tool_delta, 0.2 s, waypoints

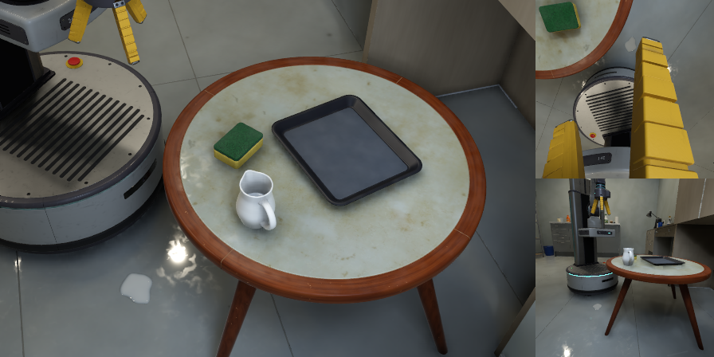R -233 699 914, 0 100 0, -47 0 -88, 101. Camera 1438, 2 75 66, 100 -3 0

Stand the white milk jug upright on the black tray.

hold
